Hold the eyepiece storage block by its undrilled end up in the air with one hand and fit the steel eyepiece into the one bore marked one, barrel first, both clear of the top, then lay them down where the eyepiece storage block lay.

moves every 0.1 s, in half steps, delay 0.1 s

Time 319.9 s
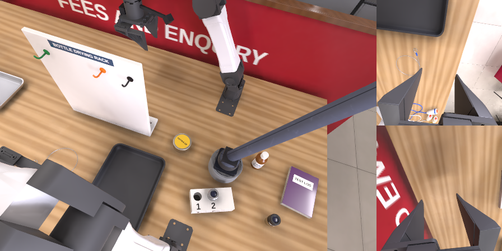C559 R478636414499600500463500407075 L424638276500600500463500407075

hold
R503498490498496501500 L510498503500506500500
R505492474495490503500 L528496505498516499500
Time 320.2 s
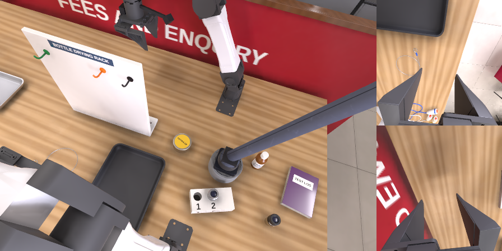C559 R478636414499600500464499407075 L424638276500600500462500407075

R512486456490482508500 L553494510496530501500
R516482434485474510500 L579494513494546500500
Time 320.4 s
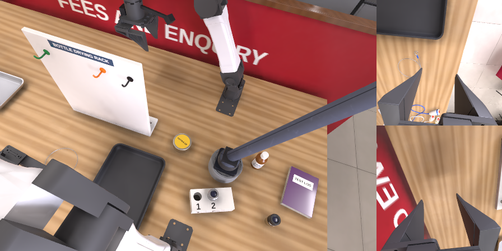C559 R479634410497600497469496405075 L429637277500600499455499411075

R521480417482466514500 L600494515492558500500
R524478405479462515468 L610492514491566502500
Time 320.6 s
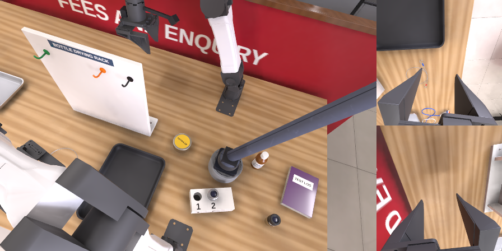C559 R480633405495600492476491403075 L435637278500600498443498418075

R530476398479460517500 L619492512491572502500
R534476397476458518500 L622492509491572502500
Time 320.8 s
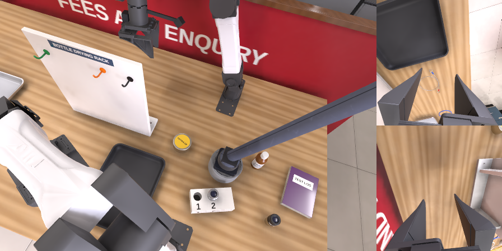C559 R483631395491598484489483402056 L446636279498600495426496433075

R538476399476458518500 L619494504493572502500
R540478399478458519500 L616496501495572503500
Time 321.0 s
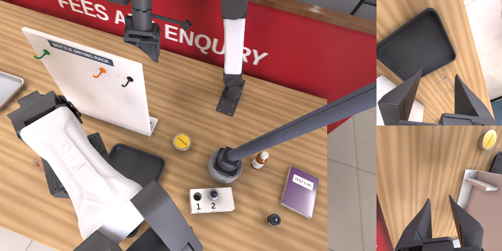C559 R486628385488596475503475403043 L457636280496600494412494452075

R546480399478460519500 L615500496495572503500
R550480400476458520500 L610504491495572503500
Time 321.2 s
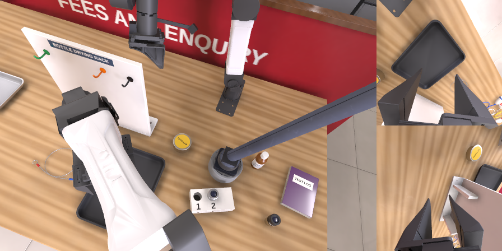C559 R491626373486592465521468408043 L471636281493600495402492481075

R554482401476458520500 L605506489495570503500
R556482401476458520500 L601508486498572501500
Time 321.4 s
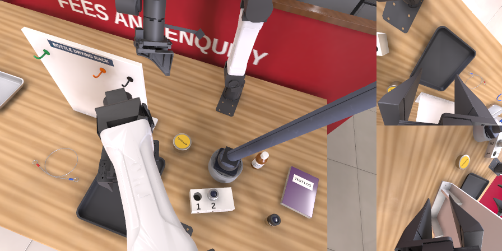C559 R495624366486589458532464412043 L478636280492600495400491498075

R558482402476458520500 L599506486499572502500
R559482404474456520500 L593504486501570502500
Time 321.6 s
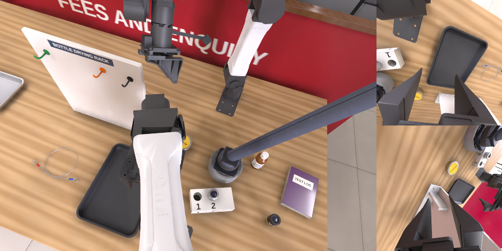C559 R501622354486584447549459423043 L490637279490599498405491529075

R561484407473456522500 L589504485501568502500
R558482408471456521500 L587506485502570501500
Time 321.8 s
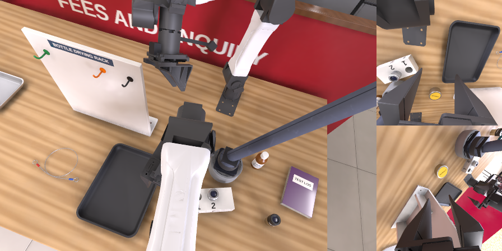C559 R507620345489578438562456434043 L498637278490599501414490550075

R555484413474458520500 L588508483502570501500
R547486420476460518500 L590510483504570501500
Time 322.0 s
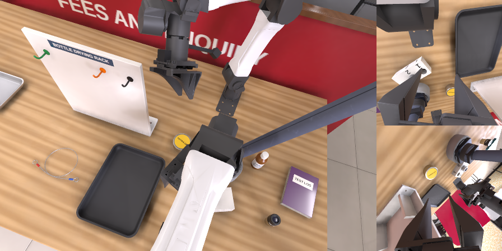C559 R511619338492573432570455444043 L505638276490599504424490564075

R536490435480466513500 L592514488504570501500
R524492451485474510500 L597516494503572503500
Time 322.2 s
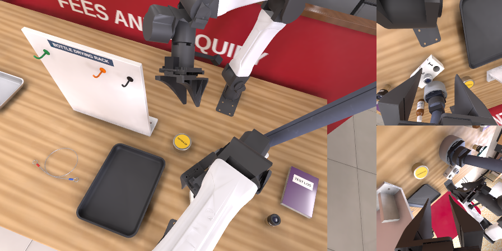C559 R514618331496567426579456456043 L513639275491599507440489580075

R515494469490484506500 L600524505503570503500
L602532515503564505500
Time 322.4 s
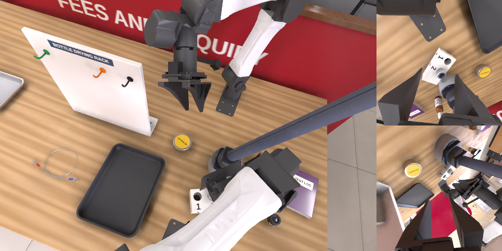C559 R517617326500563423583457465043 L525641274493599511466487593075

L585534521501550504500
L563532519499536504500
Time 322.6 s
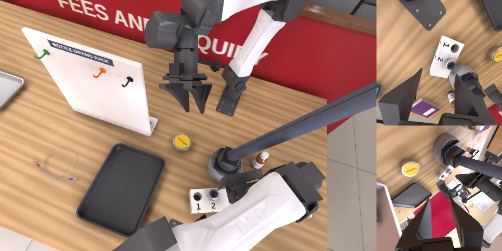C559 R517617326501563422583457466043 L532644276493599512479486597075

L536522514499522504500
L515512506
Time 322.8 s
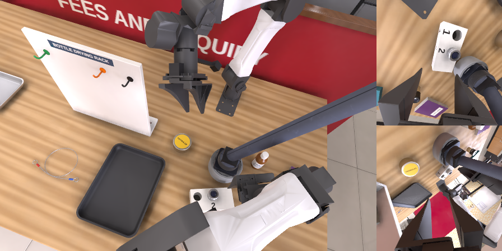C559 R517617326501563422583457466043 L538647278494599513490487599075

hold
L501500502500502500500
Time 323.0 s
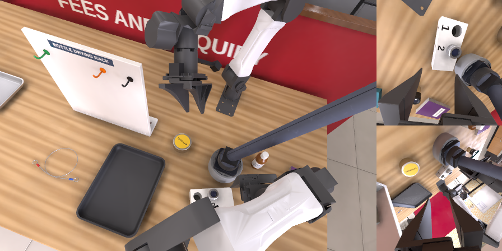C559 R517617326501563422583457466043 L538648278493599513492487599075

hold
L500500500
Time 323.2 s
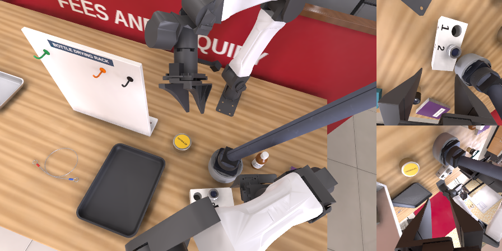C559 R517617326501563422583457466043 L538648278493599512492487599075

L496506507498500499500
L488516520493498496500
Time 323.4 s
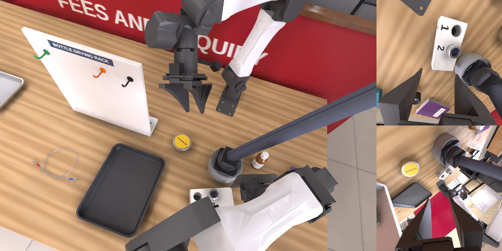C559 R517617326501563422583457466043 L538648278493599512492487599075

L486528521489498495500
L488538515488498497500
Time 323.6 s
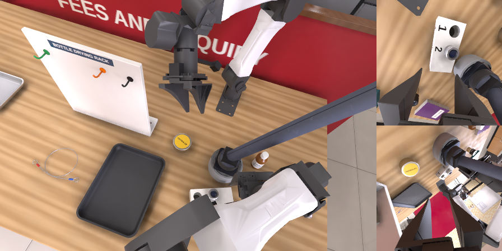C559 R517617326501563422583457466043 L537650280495599509491491599075

L492542508488500499500
L498542501486502498500
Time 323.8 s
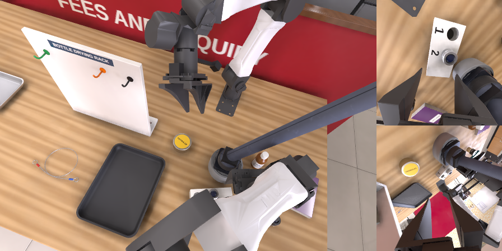C559 R517617326501563422583457466043 L536654281495600505491495599075

L501538498486504498500
L503534497488506499500
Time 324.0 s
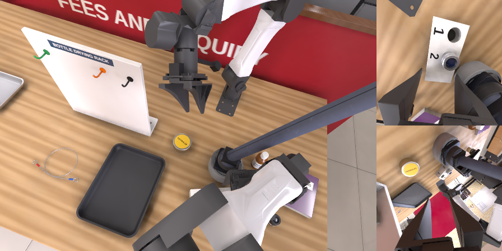C559 R517617326501563422583457466043 L536658281496600500492499600075

L503526497492504498500
hold
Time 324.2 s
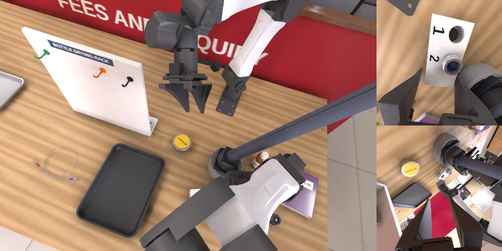C559 R517617326501563422583457466043 L536661281496600497493502600075

hold
hold
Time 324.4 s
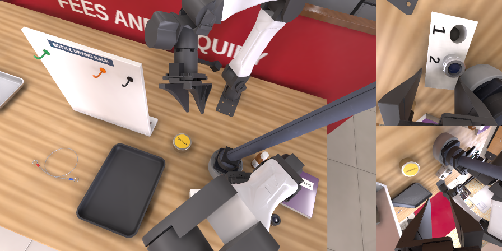C559 R517617326501563422583457466043 L536661281496600497493503600075

L500502500498500499460
L500502500498500499460
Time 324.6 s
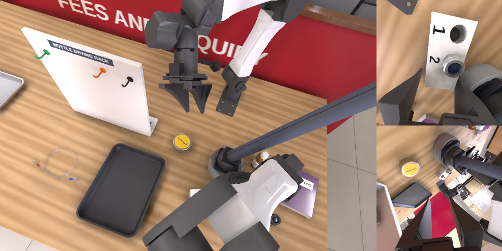C559 R517617326501563422583457466043 L536661281496600497493503600060

L501500498500500500460
L501500498500500500490
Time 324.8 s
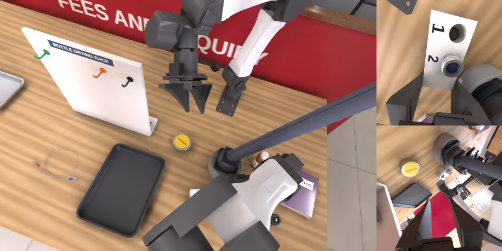C559 R517617326501563422583457466043 L536661281497600497493503600060

L498500499498500499490
L498500499498500499490
hold
hold
L501500498
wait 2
R505496483495492503500 L496484493499500502500
R510490465490486508500 L491466487500502506500
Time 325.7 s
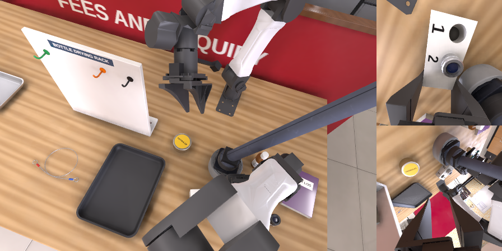C559 R517617325502562422584457467043 L536660281496600497494503600060

R514486442484478512500 L487444478502502509500
R521484425479472515500 L483430472505506512500
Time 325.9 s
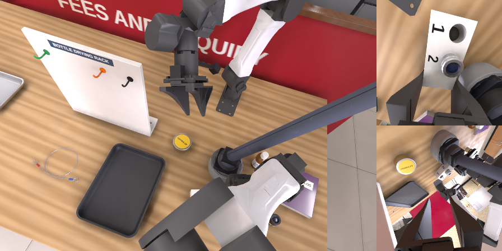C559 R518616322503560420586458472043 L536658280496600497494503600060

R525482409475466516500 L477430477515514514500
R530484405472462517500 L475440487524522517500
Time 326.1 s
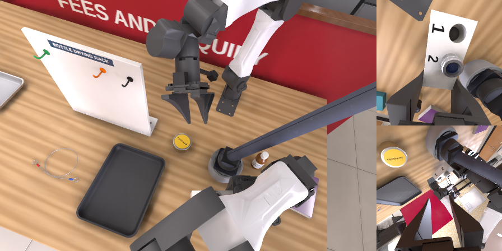C559 R520614312510553416592463487043 L535650277493600501498499600060

R531488401470462519500 L474448495530528519500
R531490401470462519500 L478448498533530517500
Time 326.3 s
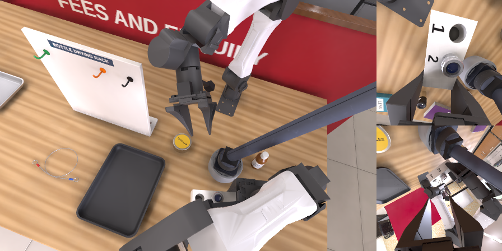C559 R522613302517545413595468502043 L534645276490599511507490599060

R531496403472462519500 L479452500532530513500
R533502403472462519500 L479456500530526510500
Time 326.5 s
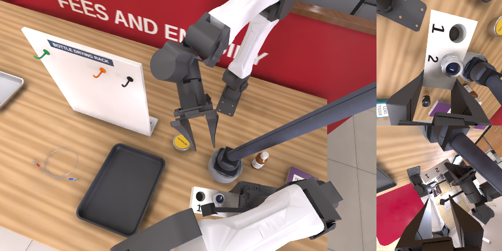C559 R525612293525539411596475516043 L533641275489597521516481597060

R533510410472464519500 L479464502525522509500
R532514420475468516500 L482472503518516509500
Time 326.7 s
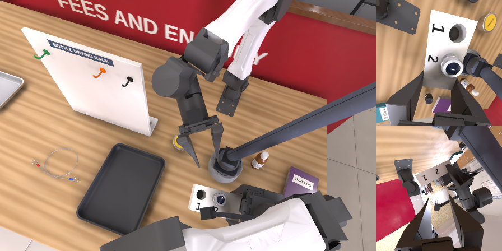C559 R528613284533532411594484529043 L532638275490595529523474594060

R524516436482476514500
R517514455487482509500 L486488506
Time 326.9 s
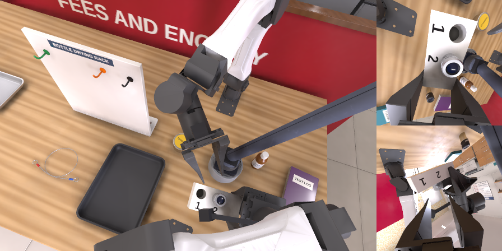C559 R530614278539528412592491538043 L532637275490594532526472592060

R509510475 L487490509507502506500
R505504491
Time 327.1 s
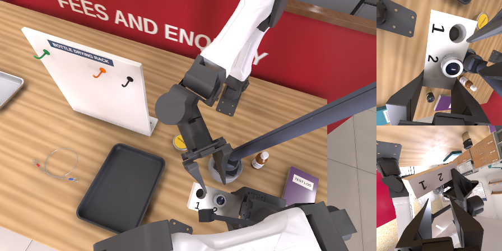C559 R531616275542526413591493542043 L531637275490594532526471592060

hold
hold
R510502486495498503500
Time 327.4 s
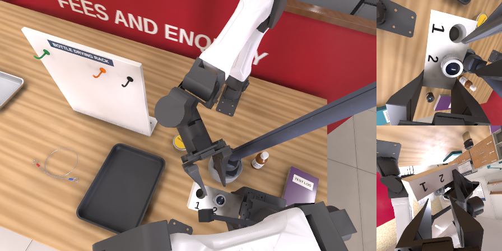C559 R531616275542526413590493542043 L531637275490594532526471592060

R520508474
R523514469495498503500
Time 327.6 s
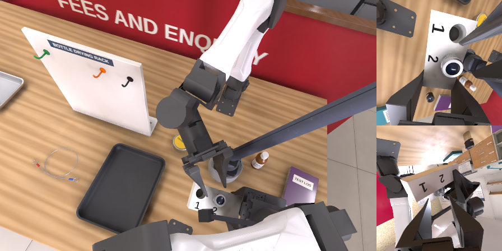C559 R533616272543525413590495543043 L531637275490594532526471592060

R520520472
R517522478498500499500
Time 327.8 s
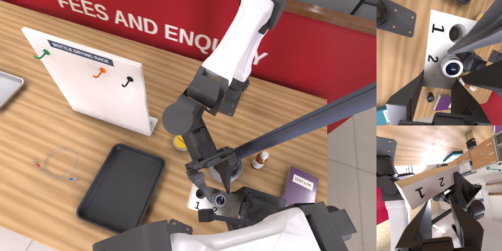C559 R535618270543525413590496543043 L531637275490594532526471592060

R511520482
R507512489
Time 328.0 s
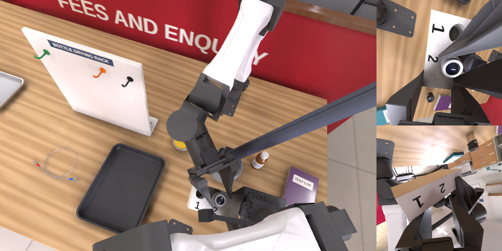C559 R536620268543524413590496543043 L531637275490594532526471592060

R504506495
hold
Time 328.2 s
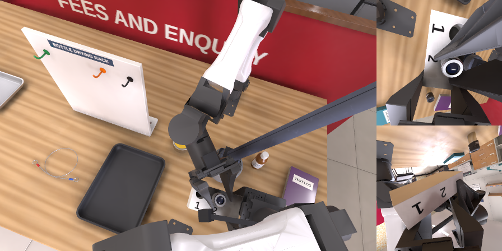C559 R536621267543524413590496543043 L531637275490594532526471592060

R500502500500500500460
R500502500500500500460
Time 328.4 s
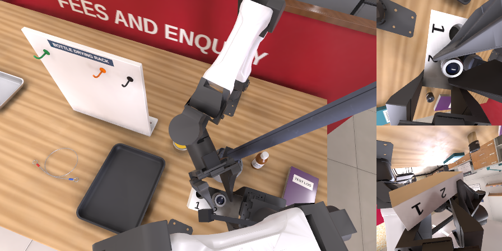C559 R536621267543524413590496543043 L531637275490594532526471592060

R501500498500500500461
L488492507
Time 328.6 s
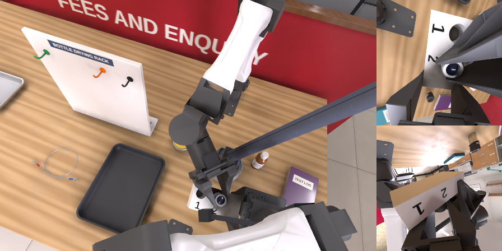C559 R536621267543524413590497543028 L532637275491594532526471592060

R500500500
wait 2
R501492496
R502480492
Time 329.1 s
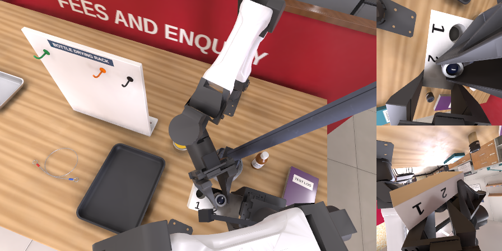C559 R536621267543524413590496543028 L532637275491594532526471592060

R503472490
R503468490
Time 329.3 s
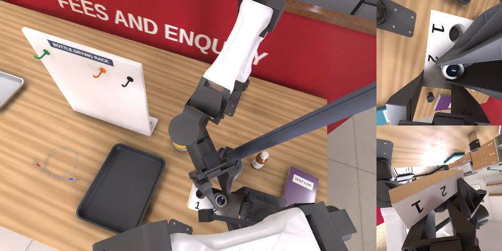C559 R536619267543525413590496543028 L532637275491594532526471592060

R503464488
R501462488
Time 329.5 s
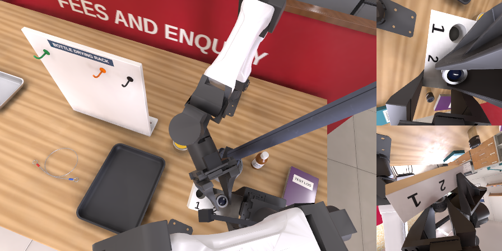C559 R536616266543525413590496543028 L532637275491594532526471592060

R484468491
R464478494
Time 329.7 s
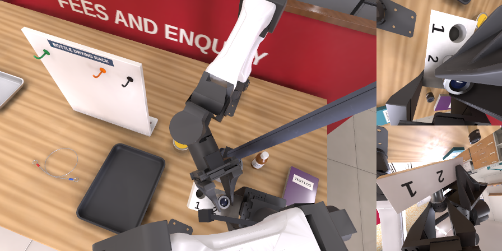C559 R536614265543525413590496543028 L532637275491594532526471592060

R454486496499500502500
R449492496
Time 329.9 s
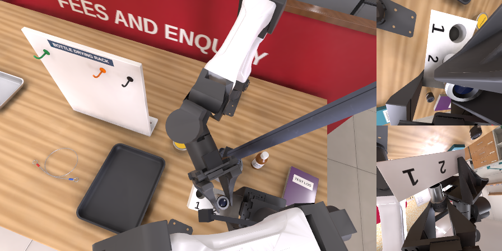C559 R532611264543525413590496543028 L532637275491594532526471592060

R464498503
R481502509499498502500
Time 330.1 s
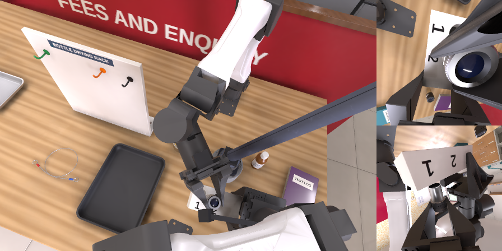C559 R529611264542525413590496543028 L532637275491594532526471592060

R492500508
hold
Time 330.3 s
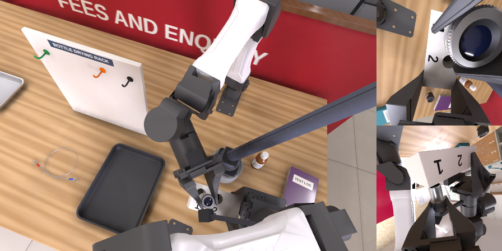C559 R526611265542525413590497543028 L532637275491594532526471592060

hold
hold
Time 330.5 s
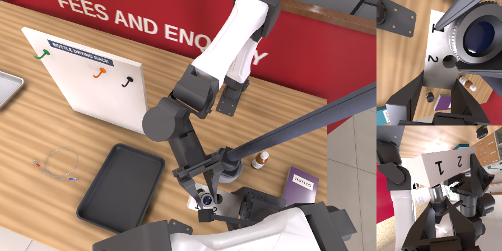C559 R526611265542526413590497543028 L532637275490594532526471592060

R498502508
R496508513
R496508513
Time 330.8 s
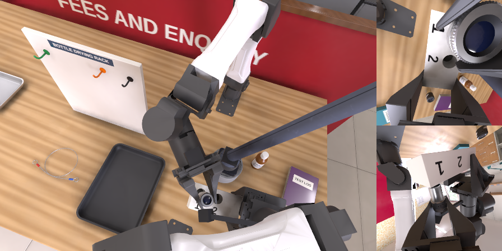C559 R526612266542526413590497543028 L532637275490594532526471592060

R498504508
R499502504
